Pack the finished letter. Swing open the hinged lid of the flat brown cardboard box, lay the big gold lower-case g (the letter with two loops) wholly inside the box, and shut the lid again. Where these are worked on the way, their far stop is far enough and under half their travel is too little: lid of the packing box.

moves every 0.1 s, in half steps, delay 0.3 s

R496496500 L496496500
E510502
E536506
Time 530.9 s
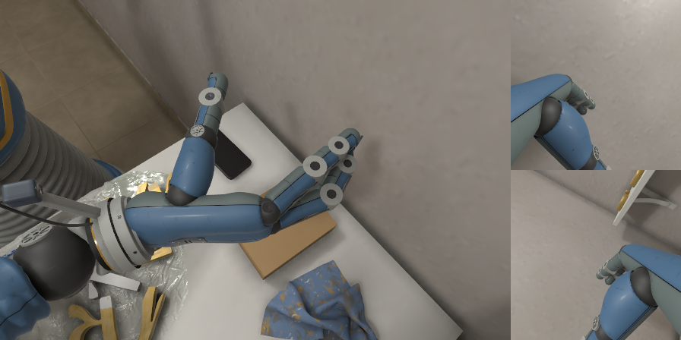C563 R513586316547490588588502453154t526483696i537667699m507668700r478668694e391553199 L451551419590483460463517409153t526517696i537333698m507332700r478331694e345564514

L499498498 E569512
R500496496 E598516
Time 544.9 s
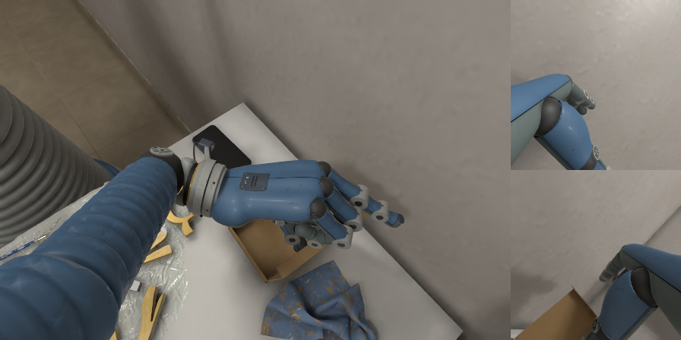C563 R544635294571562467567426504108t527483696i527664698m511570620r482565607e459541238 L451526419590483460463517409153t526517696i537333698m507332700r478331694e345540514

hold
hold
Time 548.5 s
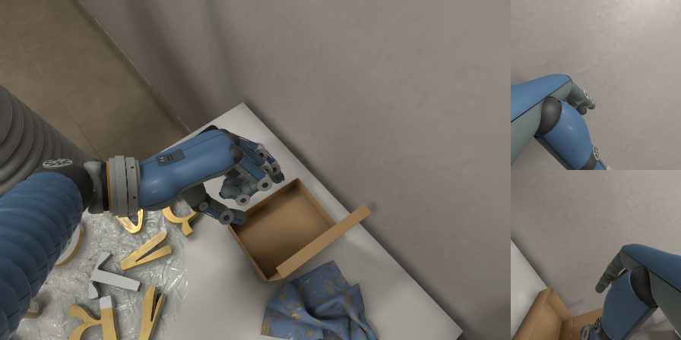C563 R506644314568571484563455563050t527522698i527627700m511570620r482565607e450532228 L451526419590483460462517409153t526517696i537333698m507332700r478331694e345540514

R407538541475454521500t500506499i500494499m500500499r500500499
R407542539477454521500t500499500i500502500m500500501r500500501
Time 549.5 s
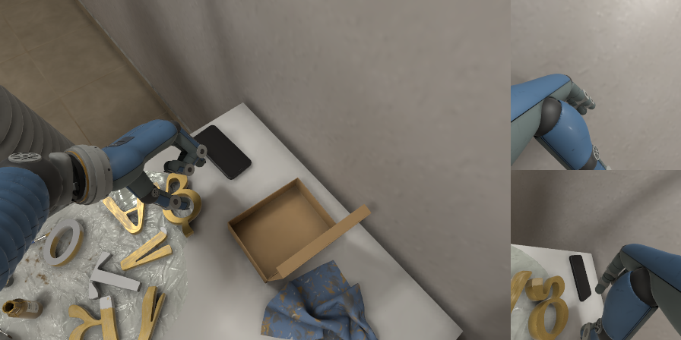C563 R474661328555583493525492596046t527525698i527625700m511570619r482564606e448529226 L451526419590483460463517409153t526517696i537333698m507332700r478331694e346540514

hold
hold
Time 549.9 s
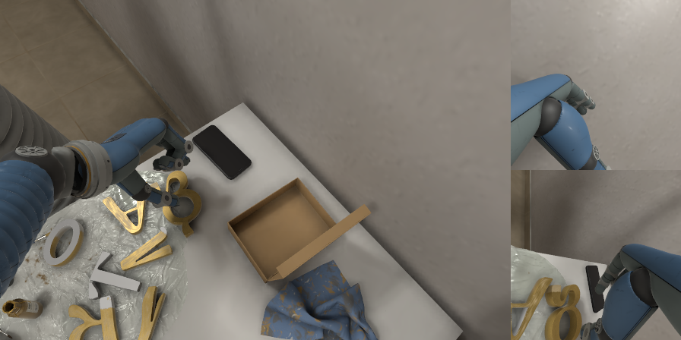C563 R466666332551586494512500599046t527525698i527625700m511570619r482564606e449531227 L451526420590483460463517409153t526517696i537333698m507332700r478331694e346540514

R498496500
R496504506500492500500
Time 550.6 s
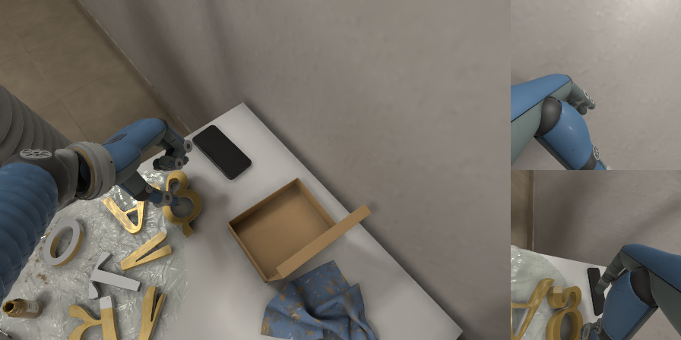C563 R465667333550586497507500600046t527525698i527625700m511570619r482564606e449531227 L451526419590483460463517409153t526517696i537333698m507332700r478331694e346540514

R494556504
R494550502
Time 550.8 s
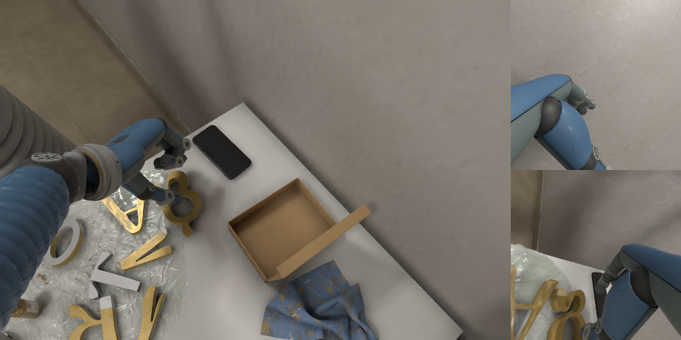C563 R465671336550587500500500600046t527525698i527625700m511570619r482564606e451532229 L451526420590483460463517409153t526517696i537333698m507332700r478331694e346540514

R496536500
hold
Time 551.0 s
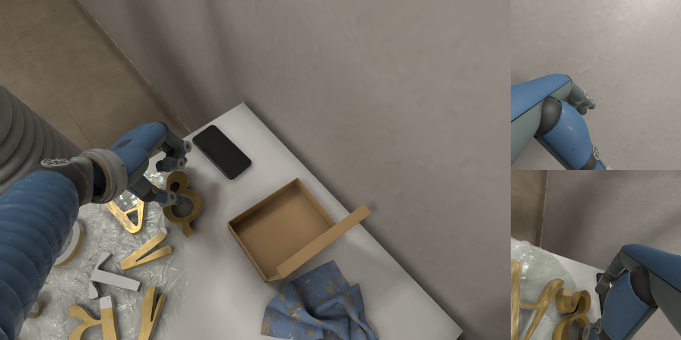C563 R465676336550587501498500600046t527525698i527625700m511570620r482564606e452535231 L451526420590483460463517409153t526517696i537333698m507332700r478331694e346540514

hold
hold
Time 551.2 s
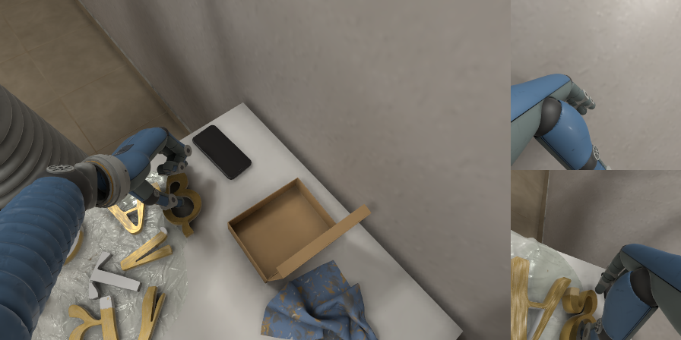C563 R464680337550587501498500600046t527525698i527625700m511570620r482564606e454539232 L451526419590483460463517409153t526517696i537333698m507332700r478331694e346540514

R498498500
hold
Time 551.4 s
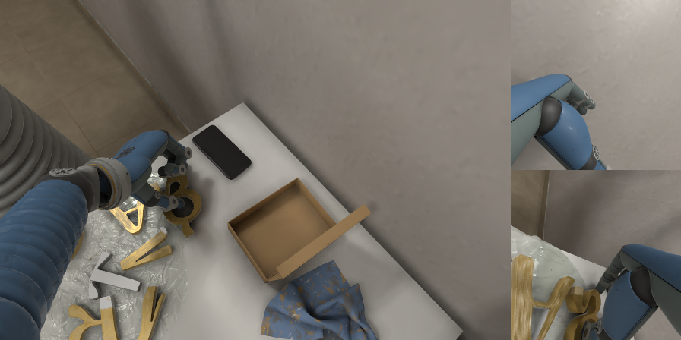C563 R464682336550587501498500600046t527525698i527625700m511570620r482564606e454540233 L451526419590483460463517409153t526517696i537333698m507332700r478331694e346540514

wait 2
Rt499507500i499496500
Rt500515500i500488500
Rt500514500
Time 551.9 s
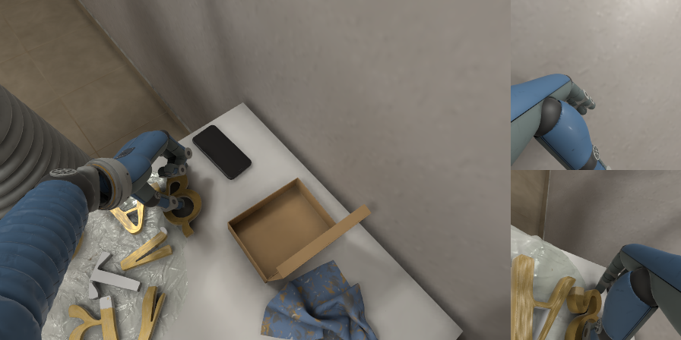C563 R464682336550587501498500600046t527525698i527625700m511570620r482564606e454541234 L451526420590483460463517409153t526517696i537333698m507332700r478331694e346540514

Rt500512500i501488500
Rt500500499i500498500
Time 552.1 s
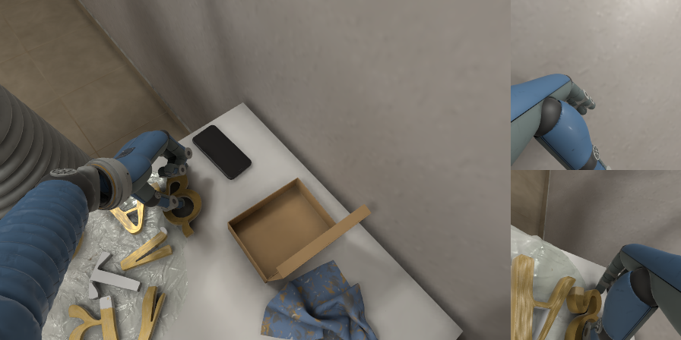C563 R464682336550587501498500600042t526529698i526623700m511570619r482564606e454541234 L451526420590483460463517409153t526517696i537333698m507332700r478331694e346540514

Rt501502499i501495499m500500496r500501496
Rt501503499m500499495r500500495
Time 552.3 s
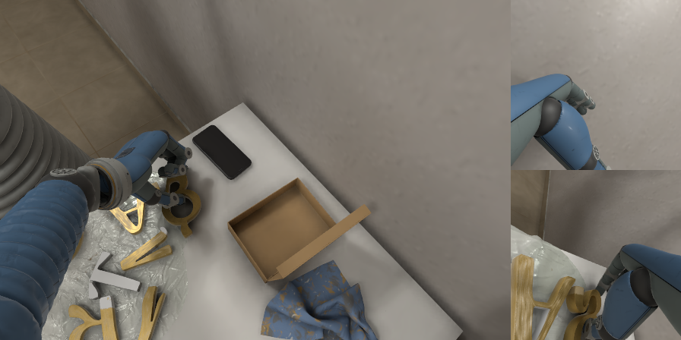C563 R464682336550587501498500600032t526536698i527618700m511570619r482564606e454541234 L451526420590483460463517409153t526517696i537333698m507332700r478331694e346540514

Rt501507499i501493499m500499495r500500495
Rt500507499m500500495r500500495
Rm500500495r500500495
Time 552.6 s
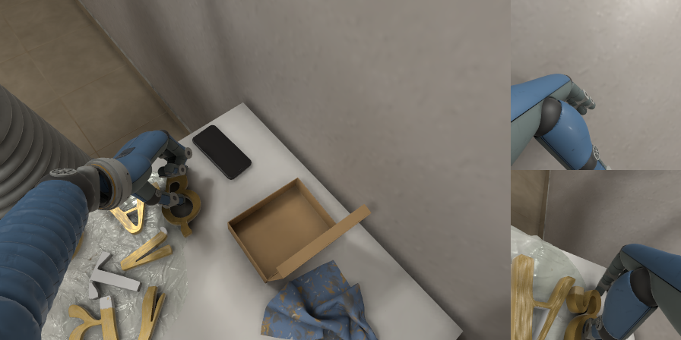C563 R464682336550587501498500600033t526535698i527617700m511570619r482565606e454541234 L451526420590483460463517409153t526517696i537333698m507332700r478331694e346540514

Ri500494499m500500495r500501496
Rm500500495r500501496
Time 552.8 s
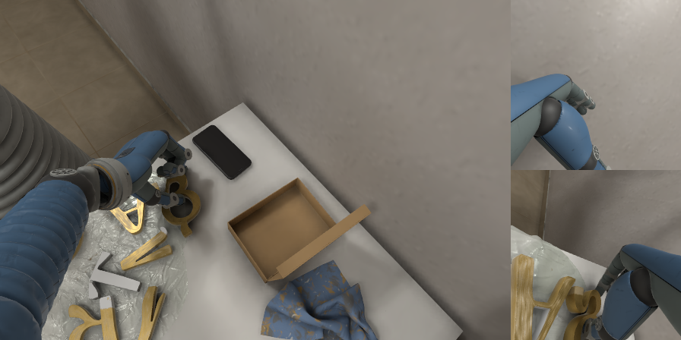C563 R464682336550587501498500600032t527535698i527616700m511569615r482565602e454541234 L451526420590483460463517409153t526517696i537333698m507332700r478331694e346540514

hold
Rm500501497r500501497
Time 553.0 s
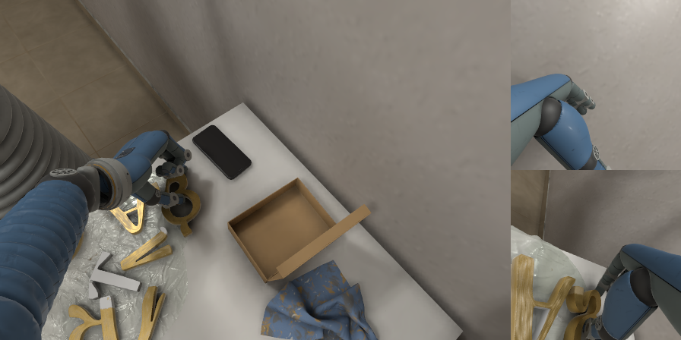C563 R464682336550587501498500600031t526536698i527616700m511569611r482565598e454541234 L451526420590483460463517409153t526517696i537333698m507332700r478331694e346540514

Rm500502497r500502498
R498482500
